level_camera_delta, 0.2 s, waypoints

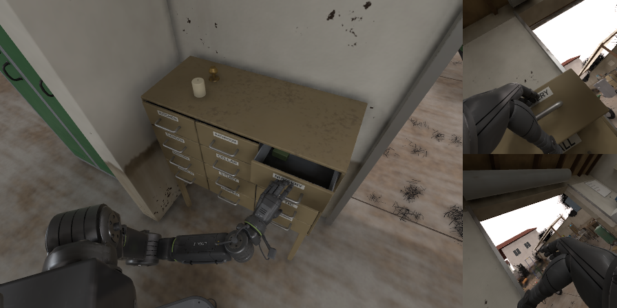R 253 310 -16, 11 -12 99, 93 -34 -14, 81, tips 13 -10 103, 18 89 104, 3 90 105, -11 90 102, -24 88 86. L 138 663 352, 62 50 61, -25 86 -45, 81, tips 13 10 103, 18 -89 104, 3 -89 105, -10 -87 103, -24 -88 86. Camera 840, -3 78 63, 100 4 0

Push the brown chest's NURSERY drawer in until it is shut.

R501500502500500500500 L522501540500493505500m500499500r499496499
